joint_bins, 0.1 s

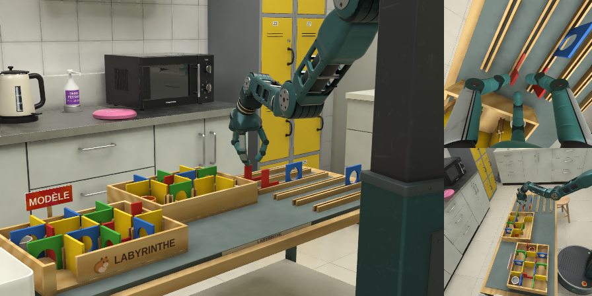R joints 6 42 57 8 -59 152, 676 -77 105, 5 -16 -99, -96 -28 0, 33, tips 0 -25 153, 21 12 152, -22 13 152. Torso joints 716. Base. Camera -803 724 486, 88 -42 -20, -43 -90 0

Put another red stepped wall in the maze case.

128 128 124 128 132 127 43 128 128 128 128 128 128 128 128 128 128 128 128 128
